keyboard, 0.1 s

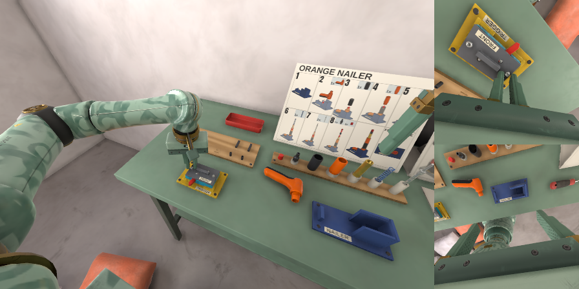R 321 169 154, 0 100 -1, 92 -1 -40, 110. L -84 401 331, -2 100 0, -100 -2 -8, 12. Base. Head 24 43. Camera 448, 0 69 73, 100 0 0

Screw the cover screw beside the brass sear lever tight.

L> a1 q12
